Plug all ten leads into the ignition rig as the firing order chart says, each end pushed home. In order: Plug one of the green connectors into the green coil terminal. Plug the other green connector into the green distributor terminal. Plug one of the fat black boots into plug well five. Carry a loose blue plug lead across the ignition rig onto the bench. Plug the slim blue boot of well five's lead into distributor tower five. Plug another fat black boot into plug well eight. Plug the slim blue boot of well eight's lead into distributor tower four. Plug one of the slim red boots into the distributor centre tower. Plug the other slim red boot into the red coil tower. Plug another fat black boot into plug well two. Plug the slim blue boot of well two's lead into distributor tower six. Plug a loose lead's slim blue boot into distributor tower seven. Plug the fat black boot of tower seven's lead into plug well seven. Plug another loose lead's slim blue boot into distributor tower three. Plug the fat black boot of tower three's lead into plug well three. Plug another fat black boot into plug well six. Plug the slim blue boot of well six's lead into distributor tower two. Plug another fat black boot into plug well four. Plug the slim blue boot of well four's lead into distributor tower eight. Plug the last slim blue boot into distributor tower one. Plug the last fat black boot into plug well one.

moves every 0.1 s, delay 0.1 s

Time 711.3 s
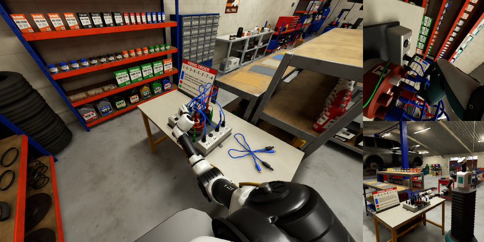C542 R518633422562537569426499567002t518534606i518559608m506545563r490543556l478542551e530624299 E470542

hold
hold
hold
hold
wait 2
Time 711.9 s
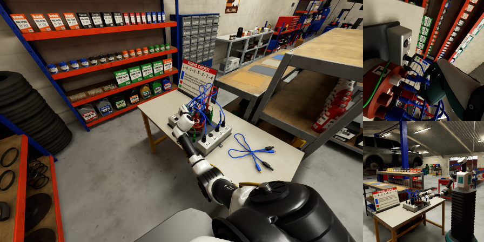C542 R518633422562537569426499567002t517534606i518559608m506545563r490543556l478542551e530624299 E470542

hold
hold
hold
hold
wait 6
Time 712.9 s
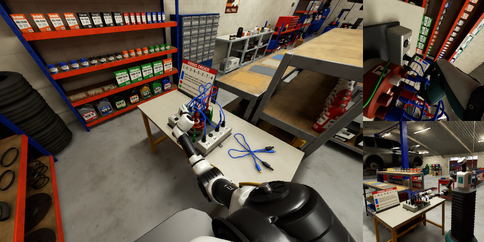C542 R518633422562537569426499567002t517534606i518559608m506545563r490543556l478542551e530624299 E470542

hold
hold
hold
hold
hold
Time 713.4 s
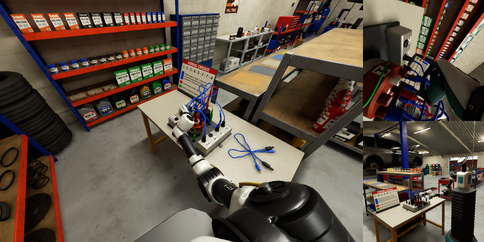C542 R518634422562537569426499567002t517534606i518559608m506545563r490543556l478542551e530624299 E470542

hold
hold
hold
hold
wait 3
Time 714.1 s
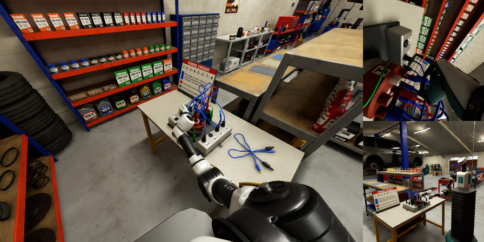C542 R518633422562537569426499567002t517534606i518559608m506545563r490543556l478542551e530624299 E470542

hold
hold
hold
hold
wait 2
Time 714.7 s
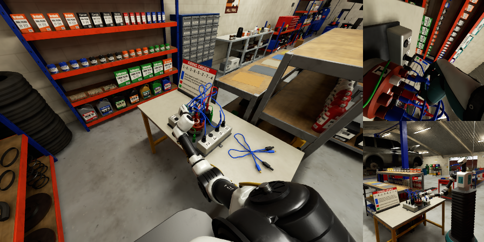C542 R518633422562537569426499567002t517535606i518559608m506545563r490543556l478542551e530624299 E470542

Rt502521487
hold
hold
hold
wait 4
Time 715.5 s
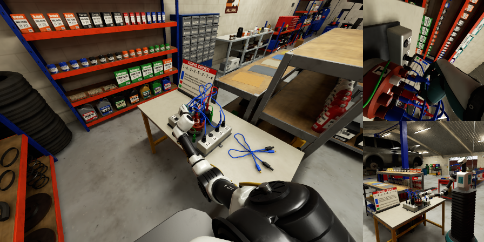C542 R518634422562537569426499567002t517534606i518559608m506545563r490543556l478542551e530624299 E470542

hold
hold
hold
hold
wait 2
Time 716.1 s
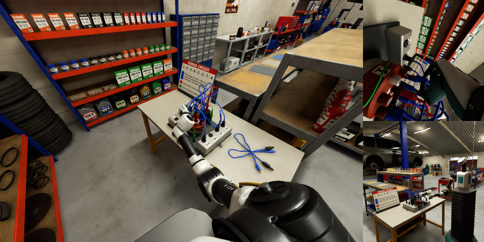C542 R518633422562537569426499567002t517534606i518559608m506545563r490543556l478542551e530624299 E470542

hold
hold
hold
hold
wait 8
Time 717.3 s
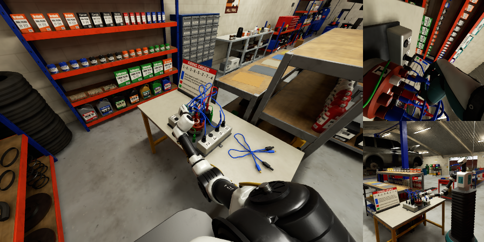C542 R518633422562537569426499567002t517535605i518559608m506545563r490543556l478542551e530624299 E470542

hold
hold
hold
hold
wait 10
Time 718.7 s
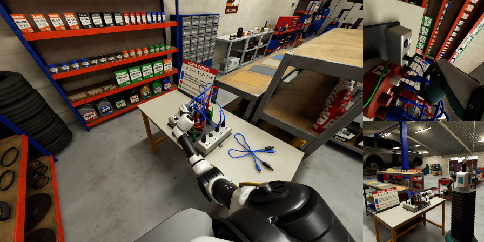C542 R518633422562537569426499567002t517534606i518559608m506545563r490543556l478542551e530624299 E470542

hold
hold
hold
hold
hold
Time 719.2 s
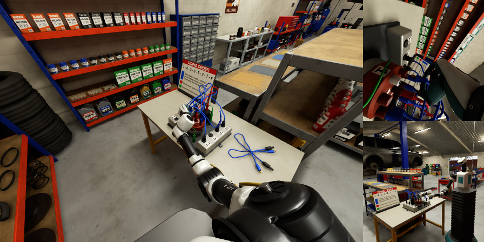C542 R518634422562537569426499567002t517534606i518559608m506545563r490543556l478542551e530624299 E470542

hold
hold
R499500497500500497500
R498503496499500495500
R499506496
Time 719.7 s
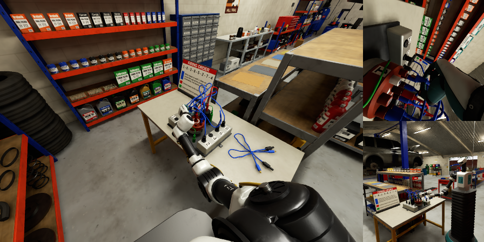C542 R518634422563536569426501567002t517534606i518559608m506545563r490543556l478542551e529624299 E470542

R500506498
R500506499
R500504499
R500503499
